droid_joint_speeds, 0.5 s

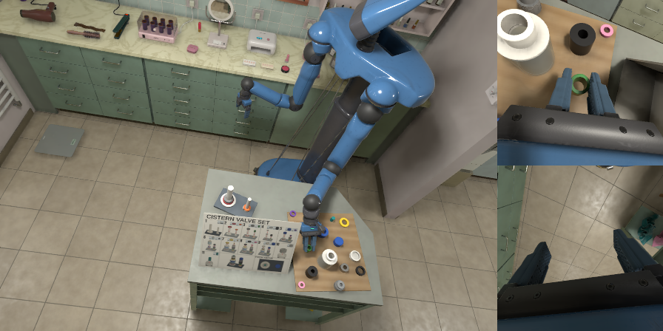R joints 34 -6 118 0 -112 -34, 335 -389 837, 0 0 -100, 0 100 0, 94. L joints 26 12 101 -28 -78 -142, 517 549 925, 27 65 -71, 92 -38 0, 26. Torso joints 673. Base. Camera 1170 714 2287, -38 -41 -83, -86 49 15

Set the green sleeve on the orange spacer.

[0.00, 0.00, 0.00, 0.00, 0.00, 0.00, 0.00, -0.54, -0.10, 0.36, -0.27, -0.48, 0.26, 1.00, 0.000, 0.000, 0.000, 0.000]
